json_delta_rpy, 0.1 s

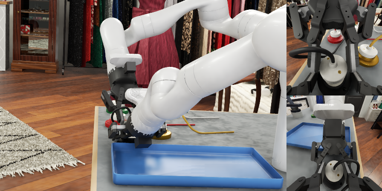R 416 -541 72, -3 79 -61, 100 4 0, 44. L 415 -525 20, 3 -83 -56, -100 -3 0, 74. Camera 695 615 380, -25 -94 -21, -97 25 7

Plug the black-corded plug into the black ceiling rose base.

{"right": {"position": {"x": 0.4, "y": 0.3, "z": -0.9}, "grip": 0.41}, "left": {"grip": 0.75}}
